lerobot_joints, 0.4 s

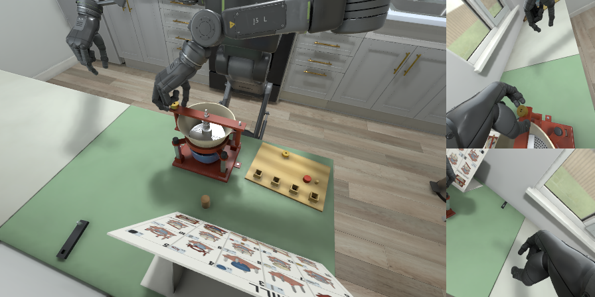R joints 97 89 -86 125 71 -67 41, 413 -374 230, 0 0 -100, 100 -1 0, 16, tips 15 25 124, 15 69 125, 7 44 74, -10 40 66, -21 39 60. L joints 107 17 -105 99 81 -45 35, 463 -84 201, 0 0 -100, -58 82 0, 34, tips 15 -22 124, 24 -71 125, 6 -72 125, -10 -40 64, -21 -38 58. Torso joints 271. Base. Camera 866 191 562, -62 -19 -76, -32 95 3
{"right_j1.pos": 97.2, "right_j2.pos": 88.6, "right_j3.pos": -86.3, "right_j4.pos": 125.1, "right_j5.pos": 71.0, "right_j6.pos": -66.9, "right_j7.pos": 41.0, "right_grip.pos": 17, "right_thumb_x.pos": 15.4, "right_thumb_y.pos": 25.1, "right_thumb_z.pos": 124.3, "right_index_x.pos": 15.3, "right_index_y.pos": 68.7, "right_index_z.pos": 125.5, "right_middle_x.pos": 6.5, "right_middle_y.pos": 43.5, "right_middle_z.pos": 74.0, "right_ring_x.pos": -10.0, "right_ring_y.pos": 39.9, "right_ring_z.pos": 65.9, "right_little_x.pos": -21.2, "right_little_y.pos": 38.7, "right_little_z.pos": 59.8, "left_j1.pos": 106.8, "left_j2.pos": 16.7, "left_j3.pos": -104.9, "left_j4.pos": 98.7, "left_j5.pos": 81.0, "left_j6.pos": -44.9, "left_j7.pos": 34.8, "left_grip.pos": 36, "left_thumb_x.pos": 14.9, "left_thumb_y.pos": -22.1, "left_thumb_z.pos": 124.3, "left_index_x.pos": 23.5, "left_index_y.pos": -71.3, "left_index_z.pos": 125.3, "left_middle_x.pos": 6.3, "left_middle_y.pos": -71.6, "left_middle_z.pos": 125.0, "left_ring_x.pos": -9.9, "left_ring_y.pos": -40.1, "left_ring_z.pos": 63.7, "left_little_x.pos": -21.3, "left_little_y.pos": -38.2, "left_little_z.pos": 57.9, "t1.pos": 271.0, "forward.pos": 0.0, "left.pos": 0.0, "turn_left.pos": 0.0}

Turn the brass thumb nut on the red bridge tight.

{"right_j1.pos": 97.5, "right_j2.pos": 88.6, "right_j3.pos": -86.1, "right_j4.pos": 125.1, "right_j5.pos": 71.3, "right_j6.pos": -67.2, "right_j7.pos": 40.9, "right_grip.pos": 17, "right_thumb_x.pos": 15.3, "right_thumb_y.pos": 25.3, "right_thumb_z.pos": 124.3, "right_index_x.pos": 15.7, "right_index_y.pos": 68.5, "right_index_z.pos": 125.3, "right_middle_x.pos": 6.5, "right_middle_y.pos": 43.7, "right_middle_z.pos": 73.5, "right_ring_x.pos": -10.0, "right_ring_y.pos": 39.9, "right_ring_z.pos": 65.8, "right_little_x.pos": -20.9, "right_little_y.pos": 38.6, "right_little_z.pos": 59.9, "left_j1.pos": 105.7, "left_j2.pos": 7.9, "left_j3.pos": -101.0, "left_j4.pos": 101.1, "left_j5.pos": 62.4, "left_j6.pos": -75.3, "left_j7.pos": 89.6, "left_grip.pos": 36, "left_thumb_x.pos": 15.3, "left_thumb_y.pos": -21.8, "left_thumb_z.pos": 124.3, "left_index_x.pos": 23.5, "left_index_y.pos": -71.5, "left_index_z.pos": 125.3, "left_middle_x.pos": 6.3, "left_middle_y.pos": -71.1, "left_middle_z.pos": 124.9, "left_ring_x.pos": -9.9, "left_ring_y.pos": -40.1, "left_ring_z.pos": 65.7, "left_little_x.pos": -21.6, "left_little_y.pos": -38.6, "left_little_z.pos": 59.2, "t1.pos": 269.1, "forward.pos": 0.1, "left.pos": 0.0, "turn_left.pos": 0.0}
